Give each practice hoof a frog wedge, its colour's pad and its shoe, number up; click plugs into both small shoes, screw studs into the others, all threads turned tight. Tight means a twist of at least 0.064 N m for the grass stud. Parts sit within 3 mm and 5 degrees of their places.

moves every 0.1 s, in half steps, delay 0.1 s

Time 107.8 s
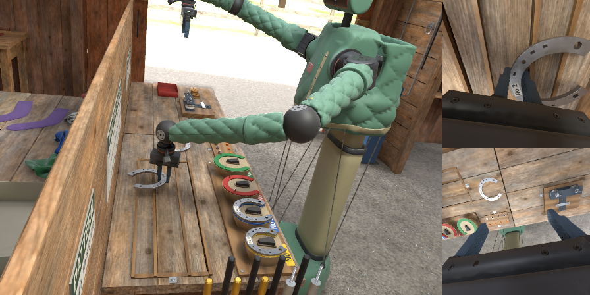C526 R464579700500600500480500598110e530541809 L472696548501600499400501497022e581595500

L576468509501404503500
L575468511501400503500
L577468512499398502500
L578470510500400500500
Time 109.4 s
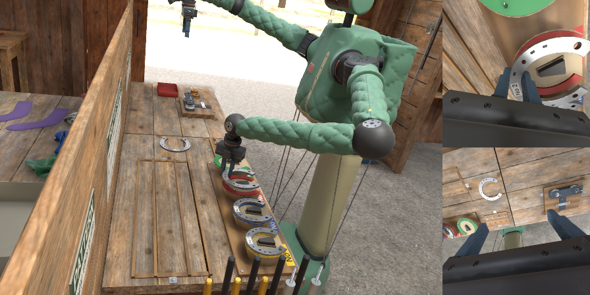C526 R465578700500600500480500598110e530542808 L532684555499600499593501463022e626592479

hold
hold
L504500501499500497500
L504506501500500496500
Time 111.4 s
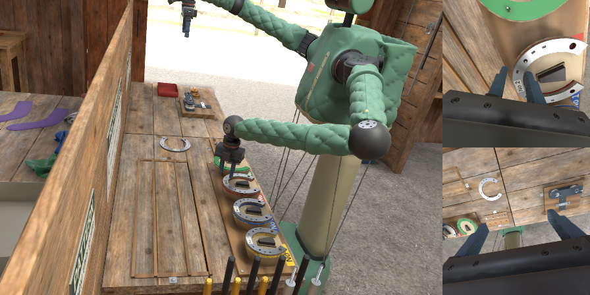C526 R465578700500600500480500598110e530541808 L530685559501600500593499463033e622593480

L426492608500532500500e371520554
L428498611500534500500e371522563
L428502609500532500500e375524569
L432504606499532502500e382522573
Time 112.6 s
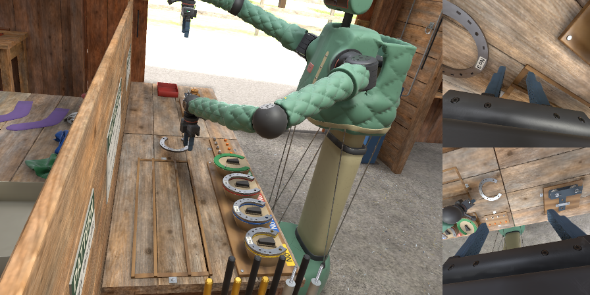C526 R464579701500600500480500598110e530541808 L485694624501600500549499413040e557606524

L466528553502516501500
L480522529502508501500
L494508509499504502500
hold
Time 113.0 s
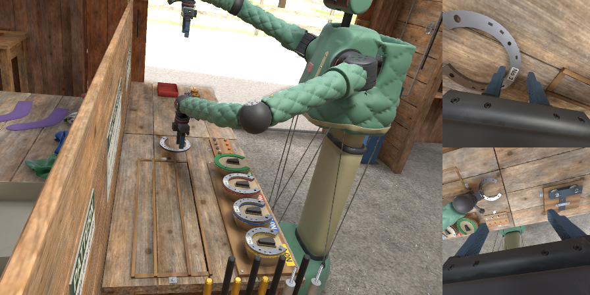C526 R464579701500600500480500598110e530541808 L476701637501600500537500407040e549610538

L503496497
hold
hold
hold
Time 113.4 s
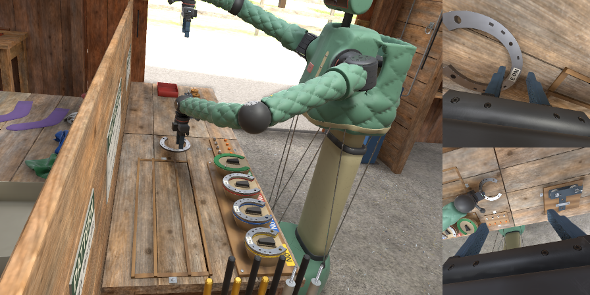C526 R465578701500600500480500598110e530541808 L476701637500600500536500407040e548610539

L502498494
hold
hold
hold
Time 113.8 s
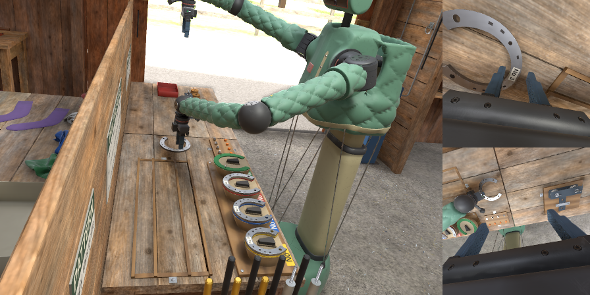C526 R464579701500600500480500598110e530541808 L476701637500600499536500407040e548610538

hold
L500512500
L498526499
L499532497
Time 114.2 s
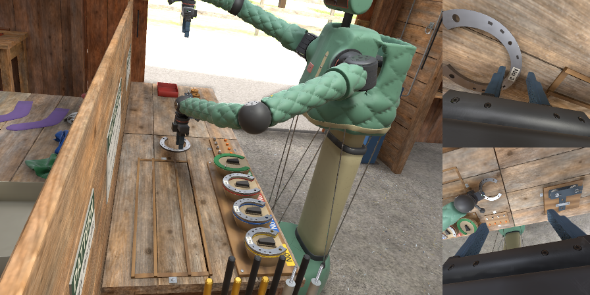C526 R465578701500600500480500598110e530541808 L476702637500600500536500407040e548611538

L501526498
L503516499
hold
hold
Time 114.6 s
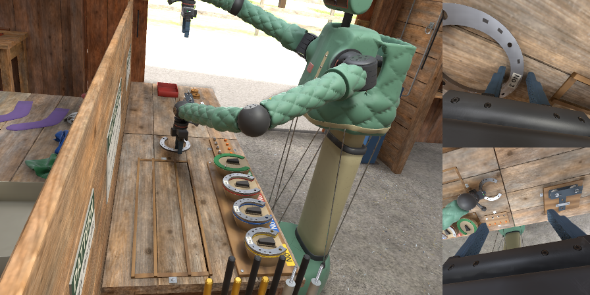C526 R464579701500600500480500598110e530541808 L476708637500600499536500407040e549614540

L503498499500498500460
hold
L503498499500500500500
hold
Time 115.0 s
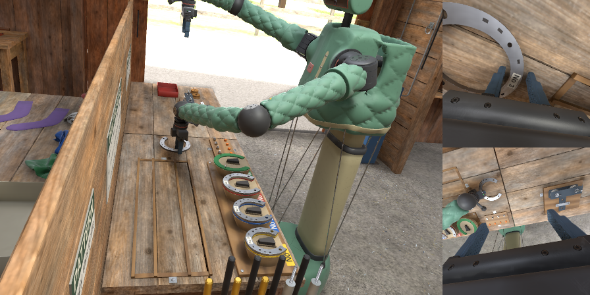C526 R465578701500600500480500598110e530541808 L476708637500600500537500407039e549614540

hold
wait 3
L506472496500502500500
L511446489500510500500
L532426470502530501500e511458461
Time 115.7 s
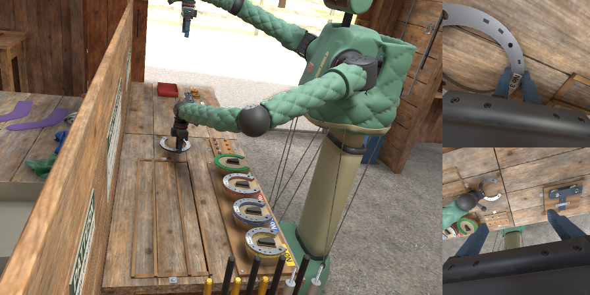C526 R464579701500600500480500598110e530541808 L476707636501600499536499407022e549614539

L557422443502552501500e532450431
L577428427504568501500e546448417
L583438421502576501500
L586446414502580501500
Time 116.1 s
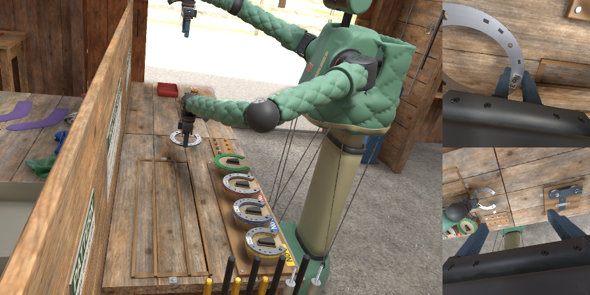C526 R465578701500600500480500598110e530541808 L486693627500600499502499400022e555603526

L586452414501582498500
L589462413501584498500
L588474415503584499500e579464426
L590484411503582499500
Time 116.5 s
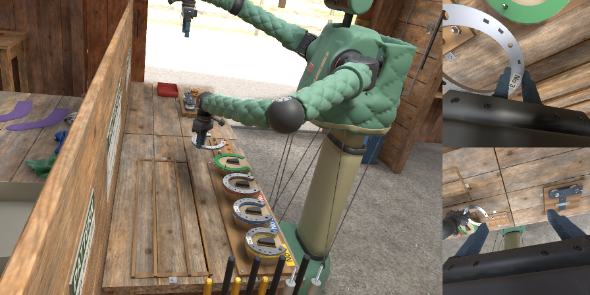C526 R465578701500600500480500598110e530541808 L504684609499600499445499416022e570593508

L584490420501576498500
L565502440501558498500
L542508461501538498500
L520506482501518498500
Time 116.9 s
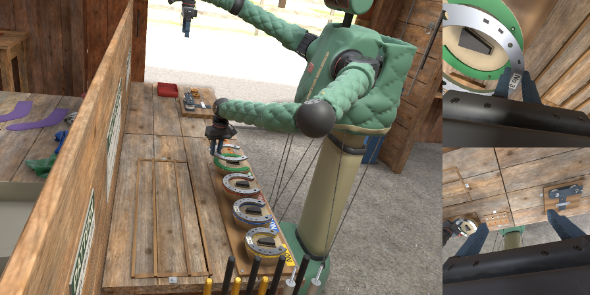C526 R465578701500600500480500598110e530541808 L519683594499600499411499454022e588588494

hold
L502496501
hold
L504496501501500496500
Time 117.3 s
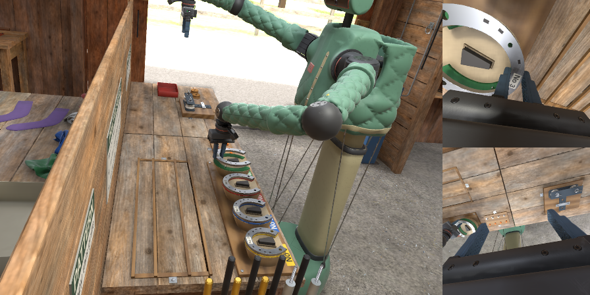C526 R464579700500600500480500598110e530542808 L522685590499600499407499464022e591588492

L506508502
L504520501501500496500e486512509
L504524501e486512509
L502518501e486508509
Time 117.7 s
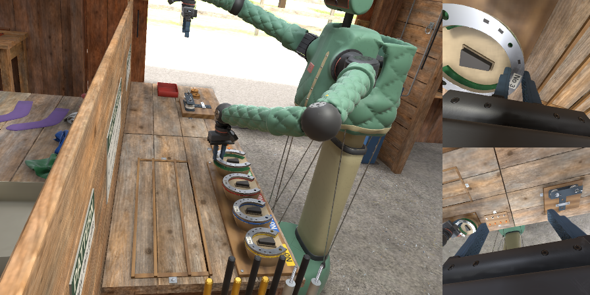C526 R465578700500600500480500598110e530542808 L523687590500600500407500464022e590589493

L502508501
hold
L502498501501500498500
hold
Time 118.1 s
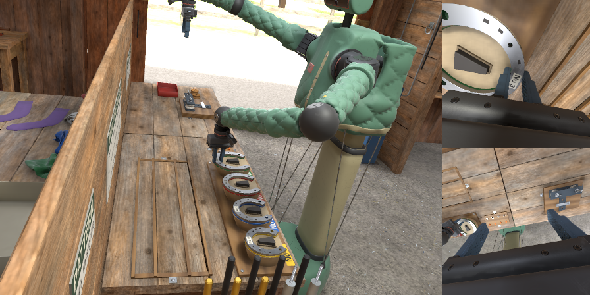C526 R465578700500600500480500598110e530541808 L522690590501600500407501464022e589590493

L504500500500500500512
hold
hold
L502500501
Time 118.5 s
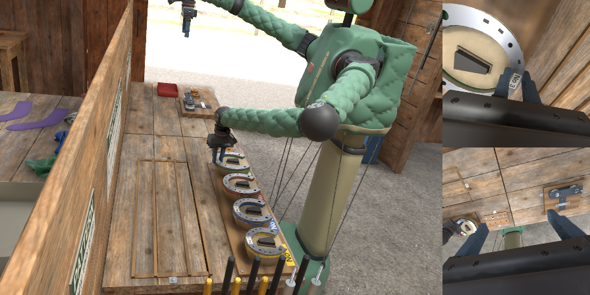C526 R465578700500600500480500598110e530542808 L523690591500600500407500464030e589590493

L502494501
L503472508500504500500
L506452522500510500500
L510456562500524500500
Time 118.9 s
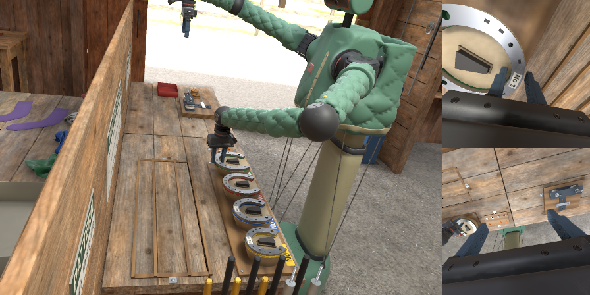C526 R465579700500600500480500598110e530542808 L523689591501600500406501465034e589589493

L515474601500540500497e424500549
L520492629500550500500e400506572
L520500633500554500500e399514580
L520508633500554500500e400520587
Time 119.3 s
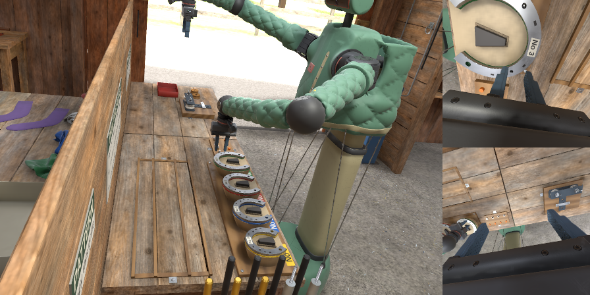C526 R465578700500600500480500598110e530541808 L525683609501600500401501490031e577588501

L521514629502552501500e407524592
L523520630502554501500e407526603
L522522623502552501500e415522604
L521522625500552500500
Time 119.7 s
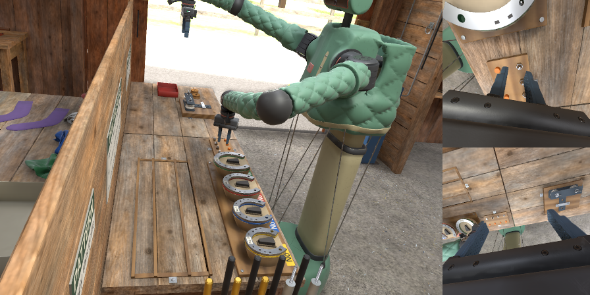C526 R464579701500600500480500598110e530542808 L528686634501600500403501524031e557592521

L520522627500552500500
L520524622502550501500
L519524613502546501500
L516522584502536501500
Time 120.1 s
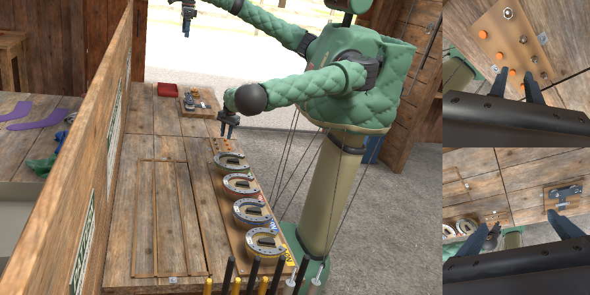C526 R464579701500600500480500598110e530541808 L533692664501600500422501562031e541597545

L511522554501524503500
L506512522
L504504506500502500500
hold
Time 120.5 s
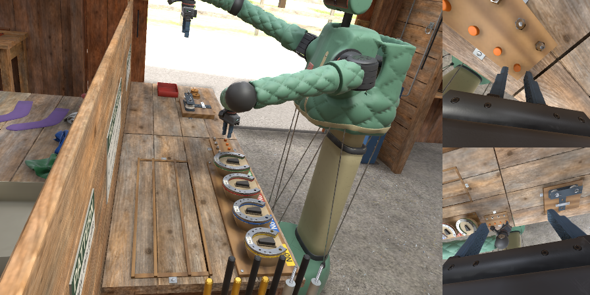C526 R464579701500600500480500598110e529541808 L535696677500600500435500576031e535600558

hold
L501512498
L500526500
L502532501e501518509
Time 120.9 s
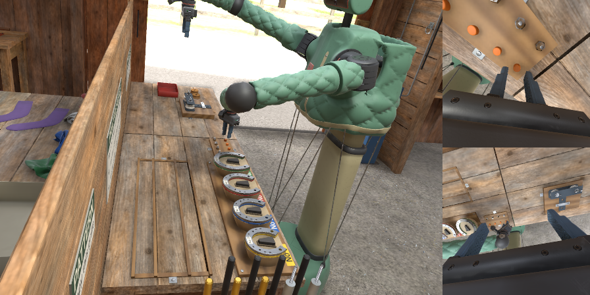C526 R465578701500600500480500598110e530541808 L535697677500600500435500576031e535601559

L503526499
L501514496
hold
hold
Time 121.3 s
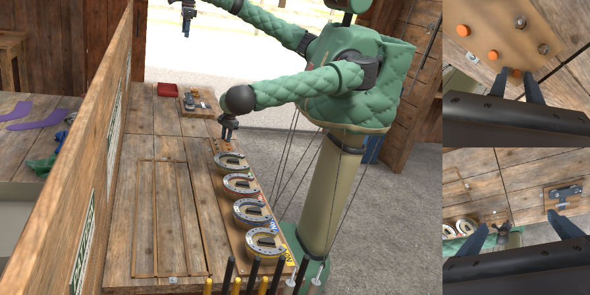C526 R464579701500600500480500598110e530541808 L535703677500600500435500576031e535604560

L503496499500500500470
hold
hold
hold
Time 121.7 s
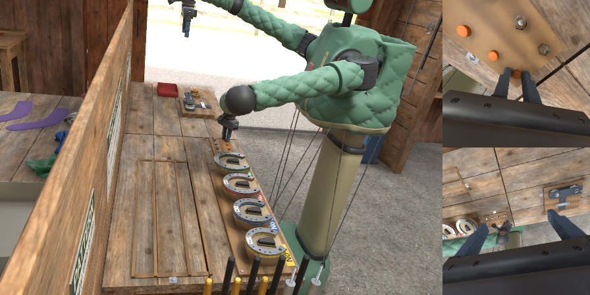C526 R465578701500600500480500598110e530541808 L535703677500600500435501576014e535604560

hold
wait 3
L503472499
L503448493
L510440454
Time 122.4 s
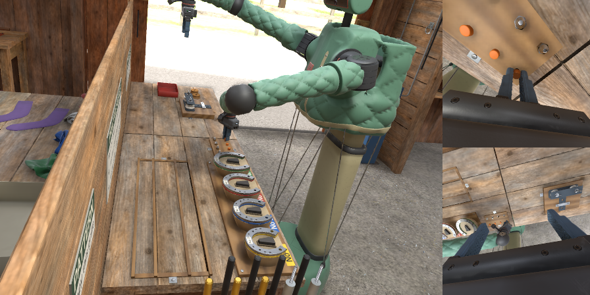C526 R464579701500600500480500598110e530541808 L534700677500600500435500576014e535603559

L520446413
L524454382
L526464372e559460386
L525468368500500500500e569456381
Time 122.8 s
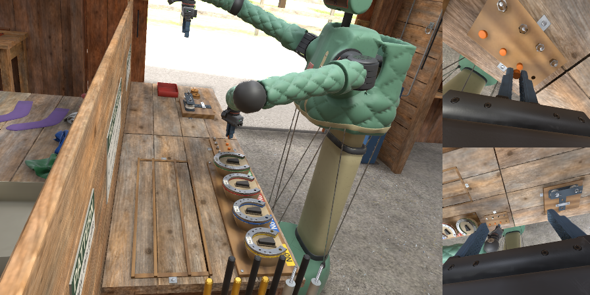C526 R465578701500600500480500598110e529541808 L538690659500600500435500576014e541594543

L525468368e579456383
L524468370e589460387
L526472370e599462389
L527476369e606464396
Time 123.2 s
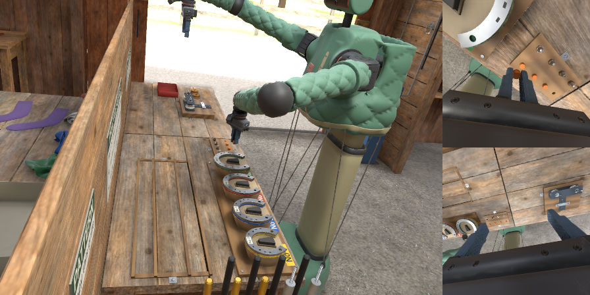C526 R465579701500600500480500598110e530541808 L543683631500600500435500576014e558585518

L527482369e614472404
L526490366e623478407
L525494361e630482417
L526496366e631480426
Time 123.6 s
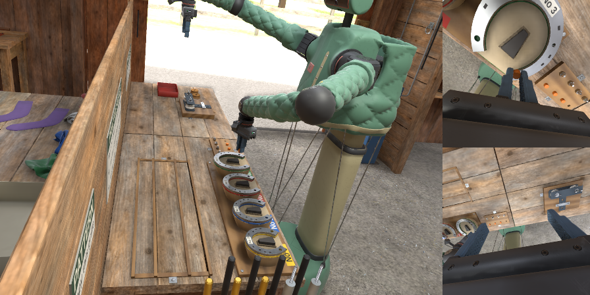C526 R465578701500600500480500598110e530541808 L548681603500600500435500576014e584578496

L525498368e635484433
L525498368e634490446
L527500364e637494454
L526498366e633498465
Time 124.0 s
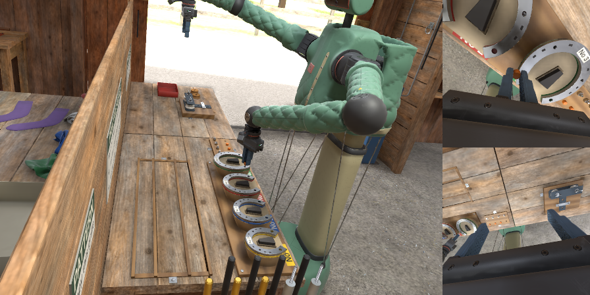C526 R465578700500600500480500598110e530542808 L553681575500600501435500576014e615575481

L526498366e630500472
L525498368e626510482
L525496368e620516490
L525498368
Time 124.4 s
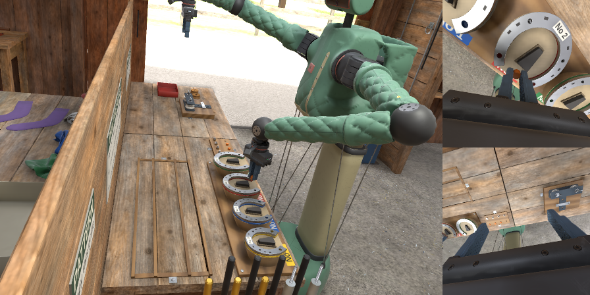C526 R465578700500600500480500598110e530542808 L558681547500600501435499576014e646575474

L525498368
L525498368
L525496368
L525496368
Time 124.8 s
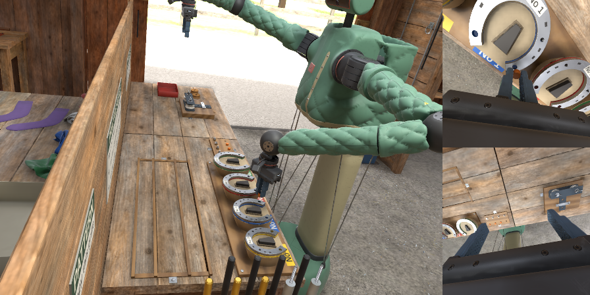C526 R465578700500600500480500598110e530542808 L563681518500600501435500576014e670577474

L524496370
L525496374
L524498382
L519508411
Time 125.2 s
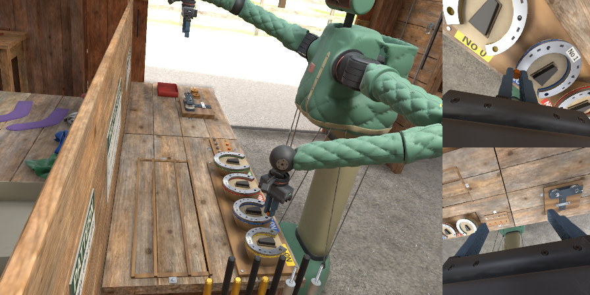C526 R465578700500600500480500598110e530542808 L568681490500600501435500576014e684578476

L511518446
L504514478
hold
hold
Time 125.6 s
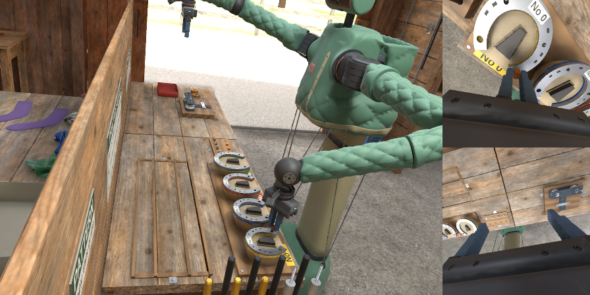C526 R465578700500600500480500598110e530542808 L570684480500600500435500576014e686577476

hold
hold
hold
L501496503
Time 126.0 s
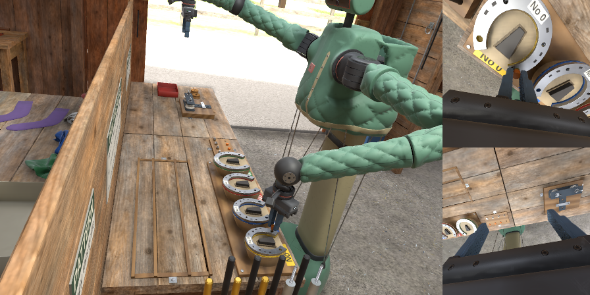C526 R465578700500600500480500598110e530542808 L570684480500600500435500576014e686577476

L500496504
hold
L502496505
hold
hold
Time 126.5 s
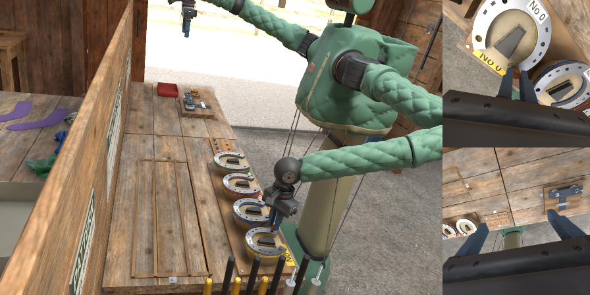C526 R465578700500600500480500598110e530542808 L570684480500600500435500576014e686577476

L503502503
L503508503
L503514503
L503516503
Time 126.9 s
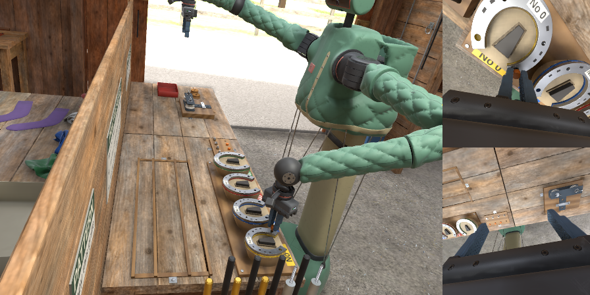C526 R465578700500600500480500598110e530542808 L570685481500600500435500576014e686577476

L501510503
hold
hold
L504506501
